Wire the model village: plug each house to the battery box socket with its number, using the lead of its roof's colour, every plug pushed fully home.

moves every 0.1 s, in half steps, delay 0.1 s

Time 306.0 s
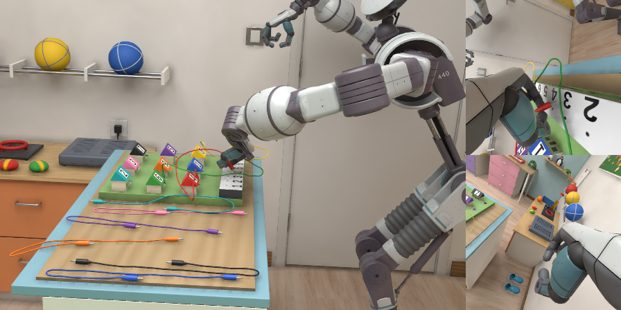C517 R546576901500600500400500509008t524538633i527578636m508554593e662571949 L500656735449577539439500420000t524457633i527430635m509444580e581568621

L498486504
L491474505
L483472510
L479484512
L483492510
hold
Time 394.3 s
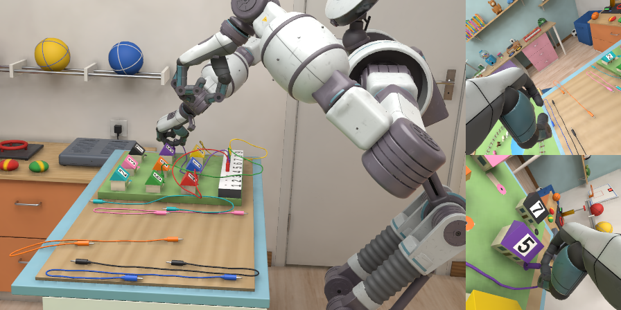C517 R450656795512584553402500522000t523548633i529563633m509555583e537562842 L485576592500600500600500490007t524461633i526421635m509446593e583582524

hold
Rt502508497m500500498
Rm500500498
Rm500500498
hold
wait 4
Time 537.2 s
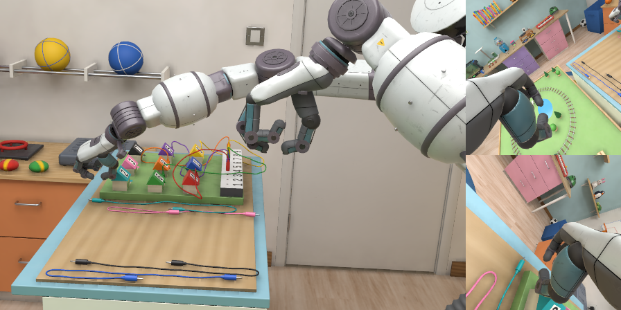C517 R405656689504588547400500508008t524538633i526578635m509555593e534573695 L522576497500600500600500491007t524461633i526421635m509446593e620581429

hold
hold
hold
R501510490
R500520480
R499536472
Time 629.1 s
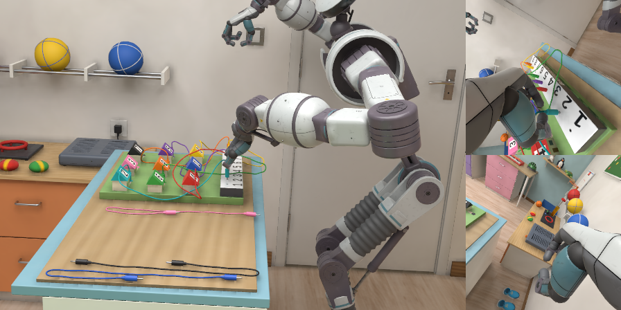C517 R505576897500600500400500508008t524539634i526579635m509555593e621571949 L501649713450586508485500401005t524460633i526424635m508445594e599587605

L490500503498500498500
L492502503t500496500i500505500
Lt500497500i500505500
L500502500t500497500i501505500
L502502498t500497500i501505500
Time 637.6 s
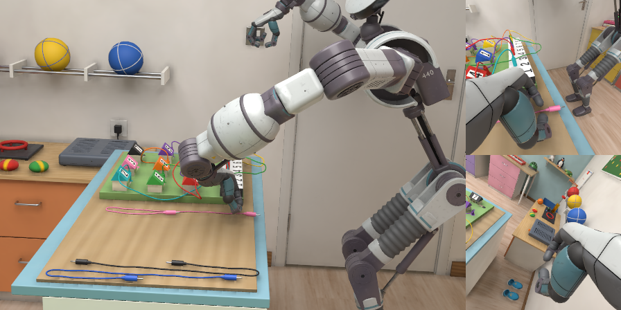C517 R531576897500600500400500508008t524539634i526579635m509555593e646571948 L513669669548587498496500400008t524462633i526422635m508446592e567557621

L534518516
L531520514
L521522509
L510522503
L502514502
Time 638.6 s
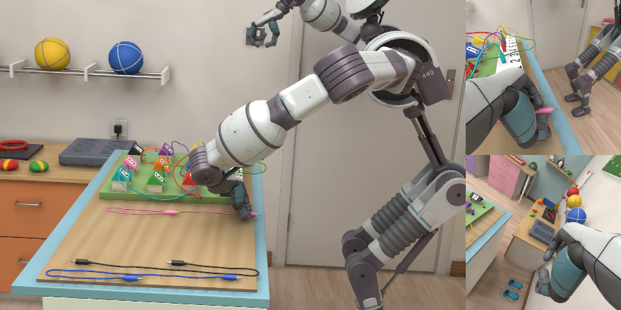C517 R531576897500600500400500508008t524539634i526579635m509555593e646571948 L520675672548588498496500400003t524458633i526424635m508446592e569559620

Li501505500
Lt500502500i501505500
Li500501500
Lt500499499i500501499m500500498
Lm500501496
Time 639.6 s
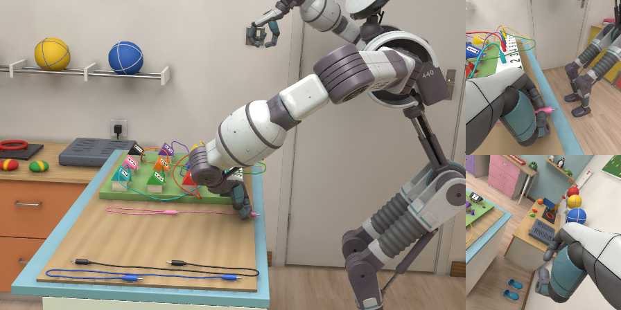C517 R531576897500600500400500508008t524539634i526579635m509555593e646571948 L520675672548588498496500400000t524456633i527429635m509446586e569559620

Lt501496498i501504498m500499497
L500494500t501494497i501506497m500499497
L500486500t501493497i501506497m500499497
L500476500i501506497m500499497
L502470500t501496498i501504498
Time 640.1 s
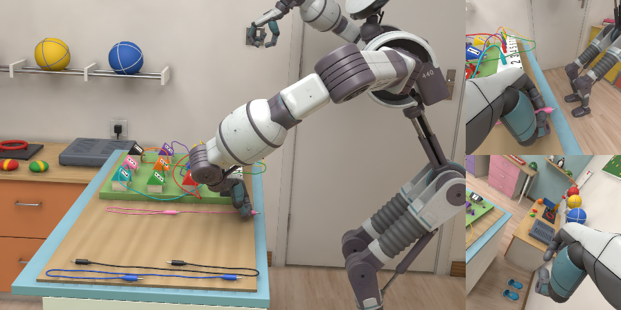C517 R531576897500600500400500508008t524539634i526579635m509555593e646571948 L520673672548588498496500400000t524456633i527430635m509445581e570558619

L500456500500498502500t500497499i500503499
L500442498500494504500
L500430496501484512500m500500501
L502428496500476520500
L504432496499472524500
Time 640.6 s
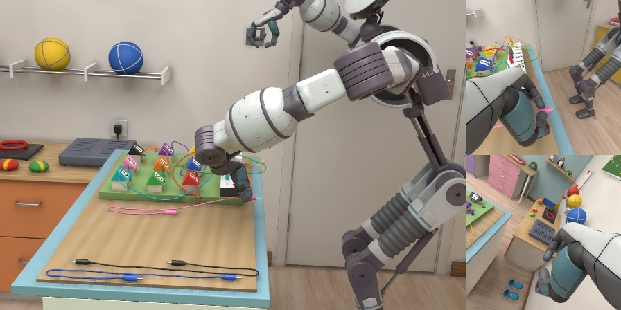C517 R530576897500600500400500508008t524539634i526579635m509555593e646571948 L519658672541591502506499400000t524456633i527429635m509445580e586557611

L504438498497470524500
L500446502497470524500t501496498i501504498m500500499
L497452510495470524500t501495498i501505498
L494456515493470523500t501494497i501505497
L494460519493470521500m500500499
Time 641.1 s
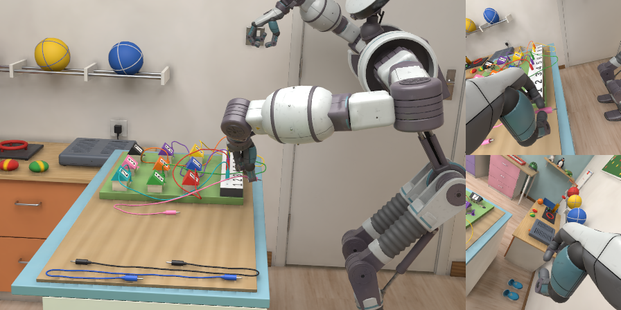C517 R531576897500600500400500508008t524539634i526579635m509555593e646571948 L518645674520598506531499405000t524456633i527430635m509445580e614577604

L493466525491472521500t501496498i501503498
L490474531489472523500t501497499
L488480535487470523500t501496499
L488486537487470523500i500504498
L487492539488470521500t500495498i500505498
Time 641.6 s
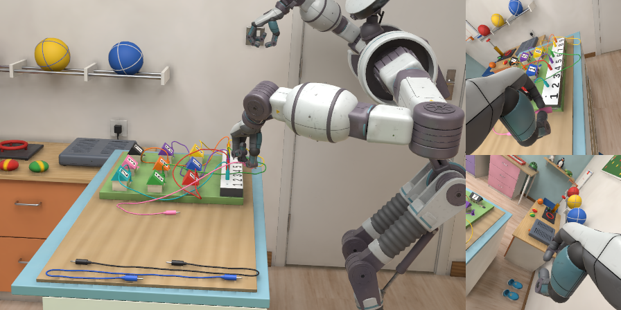C517 R531576897500600500400500508008t524539634i526579635m509555593e646571948 L514639682500600499555499416000t524456633i528429635m509445579e624588604

L487498539486470520500t501494497
L485500541484472520500t501493497i501506497
L485500543484472518500i501507496
L485500543484472518500
L487502543482470516500t501492497
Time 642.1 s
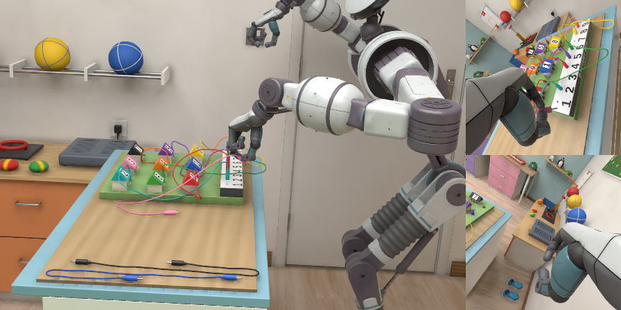C517 R531576897500600500400500508008t524539634i526579635m509555593e646571948 L510638691486598483575500433000t524456633i527429635m509445579e619582604

L485502545480470516500
L485502547478470514500
L482502548478472514500e361376538
L482502550479474512500e351396555
L479502556479474510500e336422574
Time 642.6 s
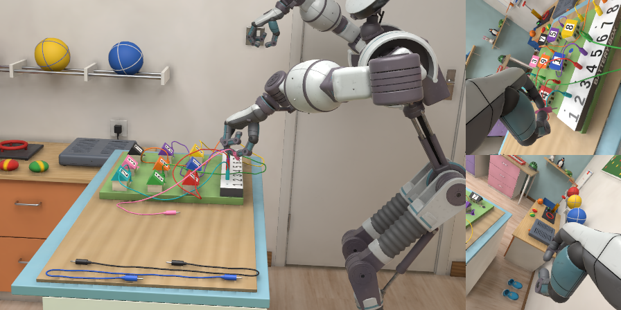C517 R531576897500600500400500508008t524539634i526579635m509555593e646571948 L506638701481591462589499454000t524455633i527429635m509445579e590554611

L477502562479472510500e329446587
L476512570483476508500e336468598
L476528572487484505500e353470606
L477540556e393478586
L486548537
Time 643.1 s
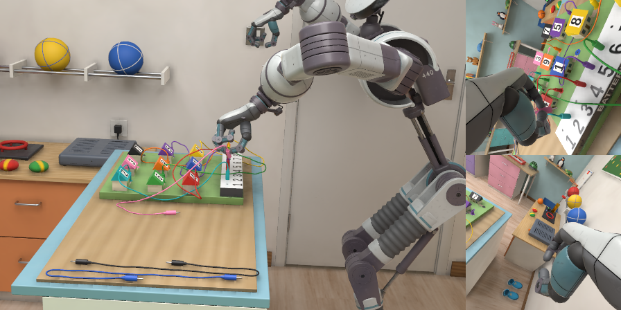C517 R530576897500600500400500508008t524539634i526579635m509555593e646571948 L500642717484584448595500470000t524455633i527429635m509445579e552544634

L494546515
L499540506t500494497i501506497
L500524500
Lt500497499i500504499
hold
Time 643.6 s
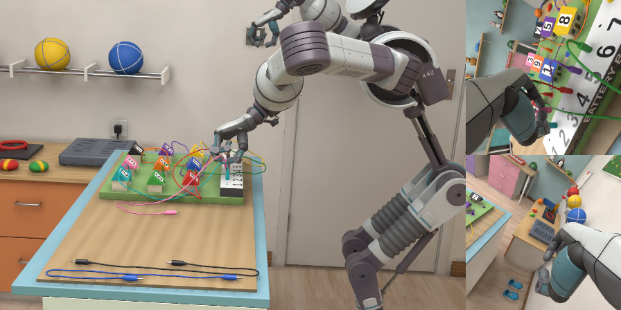C517 R531576897500600500400500508008t524539634i526579635m509555593e646571948 L499650719484584448595500470000t524456633i527429635m509445579e547547638

Li501504498m500500501
Lt501496498
L500502496
L506506487
L508512481500500502500
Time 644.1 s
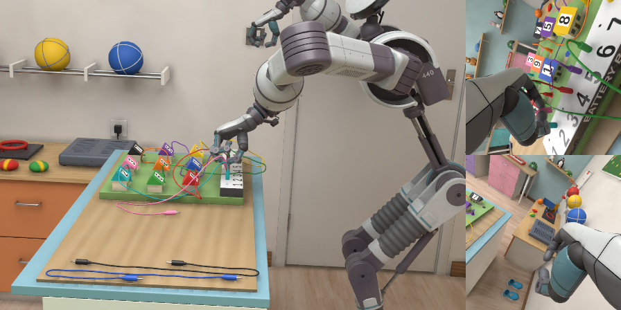C517 R531576897500600500400500508008t524539634i526579635m509555593e646571948 L499650718484584448595500469000t524456633i527429636m509445580e548547637

L506518485
L500520496
L495512509
L492504519
L489500525
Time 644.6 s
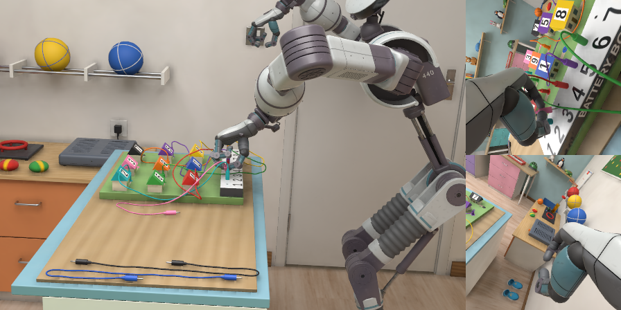C517 R531576897500600500400500508008t524539634i526579635m509555593e646571948 L499654718483584448595501470000t524456633i527429636m509445580e546549638

L489500525
L489500525
L489500525
L489500525
L492496519
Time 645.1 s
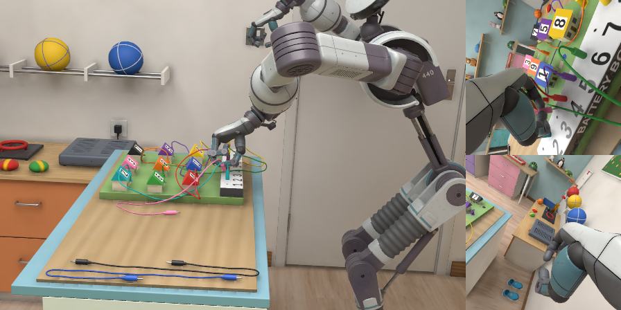C517 R531576897500600500400500508008t524539634i526579635m509555593e646571948 L496654724483584448595501470000t524456633i527429636m509445580e540548645

L497488508
L503482494
L512482481
L515486474
L515494474
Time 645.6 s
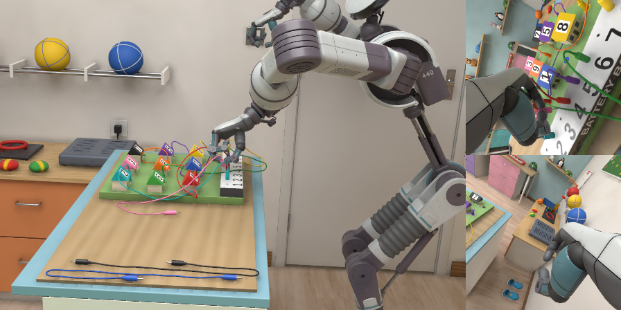C517 R531576897500600500400500508008t524539634i526579635m509555593e646571948 L498650722483584448595501469000t524456633i527429636m509445580e543547642

L512500479
hold
hold
hold
hold
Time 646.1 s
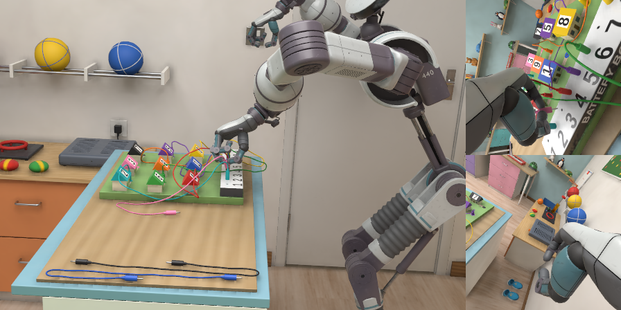C517 R531576897500600500400500508008t524539634i526579635m509555593e646571948 L499650720483584448595501469000t524456633i527429636m509445580e546547639

L504508498
L508514499
L504518496
L496514496
L493510495
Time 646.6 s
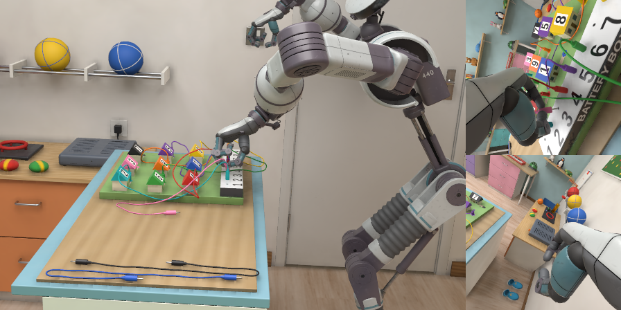C517 R531576897500600500400500508008t524539634i526579635m509555593e646571948 L500653719483584448595500469000t524456633i527429636m509445580e545549639

L493508495
L496506498
L500506500
L502504504
L504502504
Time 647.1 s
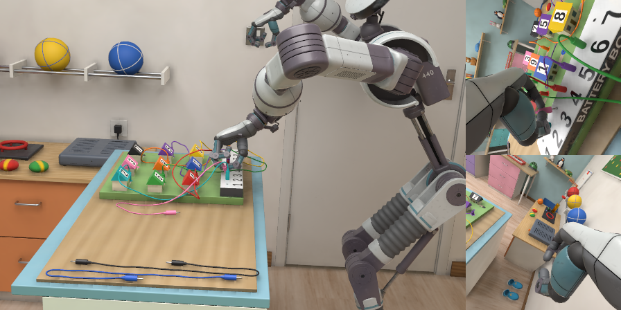C517 R531576897500600500400500508008t524539634i526579635m509555593e646571948 L499655719483584448595501470000t524456633i527429636m509445580e545549639

L505500507
L505498507t501495498i501505498
L505498509t501494498
L505498511t501494497i501507497m500500499
L507500511i501506497
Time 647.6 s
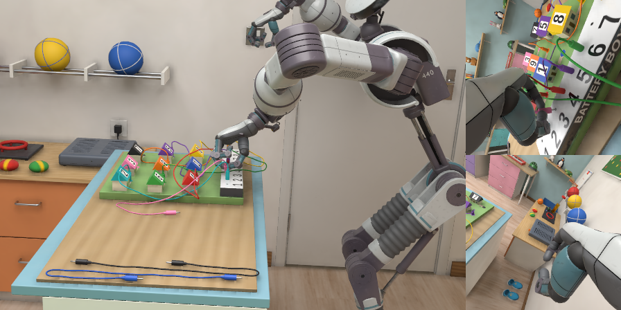C517 R531576897500600500400500508008t524539634i526579635m509555593e646571948 L500654720483584448595501470000t524455633i527429636m509445580e544549641

L507500511t501494497i501507496
L507500511t501495498i501506497
L505500511t501494497i501507496
Lt501493497i501508496
L502502502t501494497i501507496
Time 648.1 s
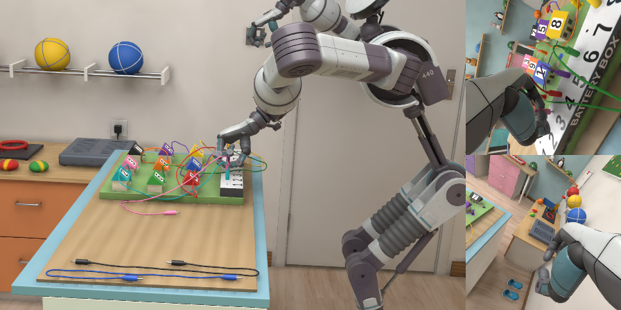C517 R531576897500600500400500508008t524539634i526579635m509555593e646571948 L501654723483584448595501470000t524455633i527429636m509445579e542549643

L502500500t501496498i501505497
L502500500
Lt500495498i501506497
Lt500496499i501505498
Lt501494497i502507496m500500502
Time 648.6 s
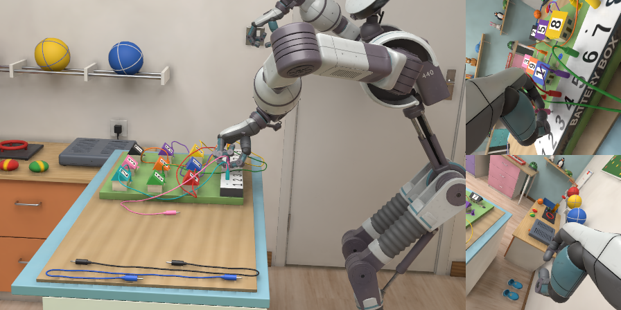C517 R531576897500600500400500508008t524539634i526579635m509555593e646571948 L502654723483584448595501470000t524455633i527428636m509445579e542549643

Lt501491496i502510495m500500501
L502504500t501490495i502511494
L502510500t501488494i502513493m500500499
L502514500t502486493i503515492
L502516498t502484492i503517491e498514500
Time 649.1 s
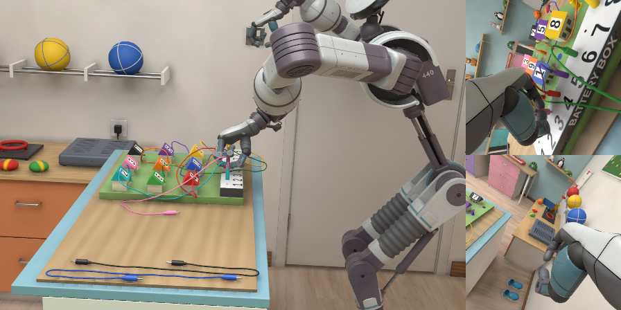C517 R531576897500600500400500508008t524539634i526579635m509555593e646571948 L502655723483584448595501470000t524455633i527428636m509445579e541550644

L502514498t503482491i504518489e498512500
Lt504481490i501521487e498508502
Lt504481489i499522486
L502500498500500498500t504481490i505522486m500499499
Lt504481489
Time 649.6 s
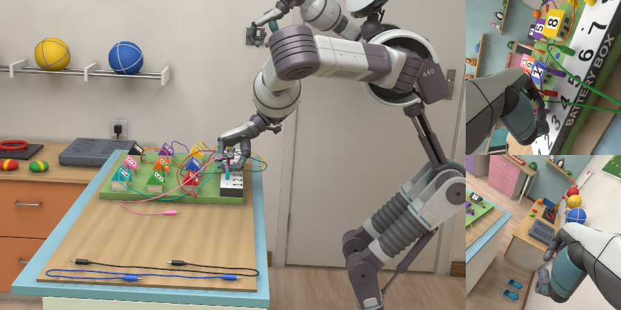C517 R531576897500600500400500508008t524539634i526579635m509555593e647570948 L502656723483584448595501470000t523454633i528428638m509444579e541551644

L502500498t504480489i504523485
hold
hold
Lt504482489i504521486m500501501
Lt503491494i503512492m500501506
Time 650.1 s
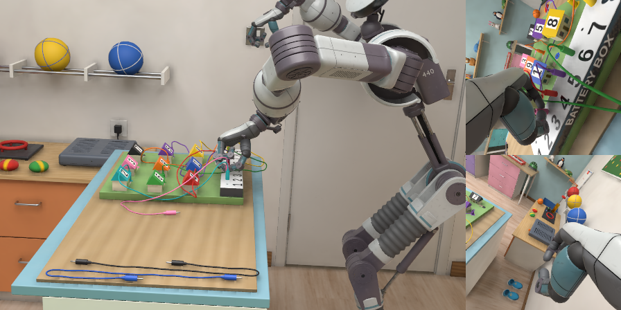C517 R531576897500600500400500508008t524539634i526579635m509555593e647570948 L502656723483584448595500470000t523454633i527428638m509444579e541551643

Lt501502499i500500497m500501508
L502500500t501506500i499496498m500503511
Lt501507500i499495498m500501509
Lt500506501i498496499m500500508
Lt500502500i499499500m500498505
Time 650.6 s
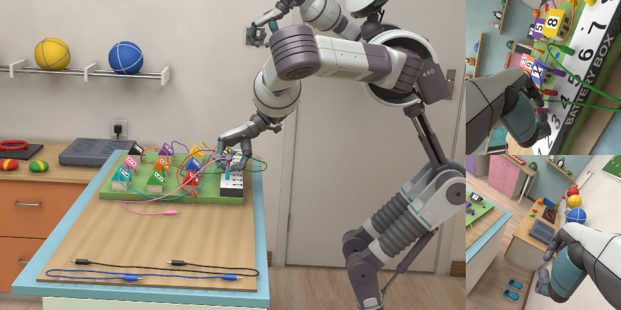C517 R531576897500600500400500508008t524539634i526579635m509555593e647570948 L502656723483584448595500470005t525460633i527423635m509447592e541551643

Lm500498504
Lt500499500
L498500500
L498494498
L496482496
L496472496m499500501
